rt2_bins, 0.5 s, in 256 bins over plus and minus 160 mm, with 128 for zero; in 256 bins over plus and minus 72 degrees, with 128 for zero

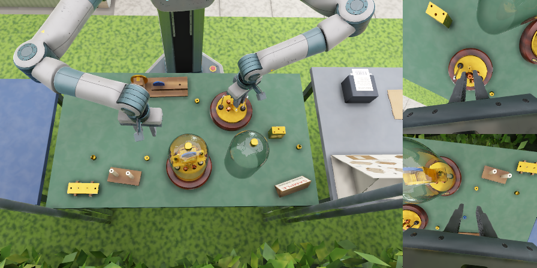R 617 -196 222, -1 0 -100, -18 -98 0, 36. L 503 170 134, 0 0 -100, 54 -84 0, 18. Base. Camera 987 -85 1189, -33 8 -94, 14 99 3

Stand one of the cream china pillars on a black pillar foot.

0 191 70 96 128 128 110 184 128 128 117 128 128 128 254 128 128 128
